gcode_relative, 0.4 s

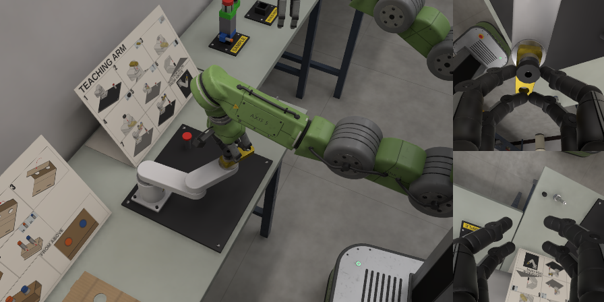R 588 -348 313, 0 1 -100, -25 97 1, 38, tips 18 -27 146, 18 27 147, -18 26 146, -18 -26 147. L 617 75 217, -13 -19 -97, 83 -55 0, 26, tips 18 20 147, 18 -21 147, -18 -7 143, -18 8 143. Base. Camera 417 774 1155, 18 -58 -80, -95 -30 0

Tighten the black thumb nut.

T1 G91 G1 X0.0 Y0.0 Z0.0 A0.0 B0.0 C0.0 S37.6
T2 G91 G1 X10.5 Y-1.3 Z-1.8 A4.3 B-2.3 C39.5 S34.2
T2 M100 (thumb) -0.1 4.5 -0.7
T2 M100 (index) 0.0 -4.5 -0.6
T2 M100 (middle) 0.0 -13.0 2.5
T2 M100 (ring) 0.0 13.1 2.5
